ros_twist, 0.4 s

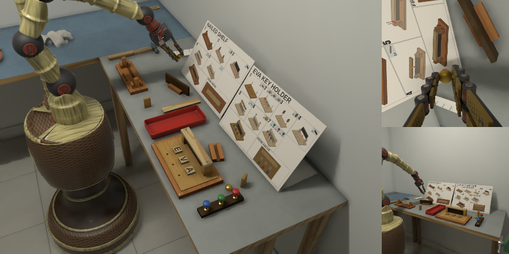R 587 19 152, 54 3 -84, -82 21 -53, 24. Base. Camera 14 -1397 1073, 30 67 -68, 91 -42 0

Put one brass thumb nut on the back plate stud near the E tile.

twist: {linear: {x: -0.158, y: -0.230, z: 0.023}, angular: {x: -0.40, y: -0.04, z: 0.15}}
gripper: {position: 0.000}
cmd_vel: {linear: {x: 0.000, y: 0.000}, angular: {z: 0.000}}
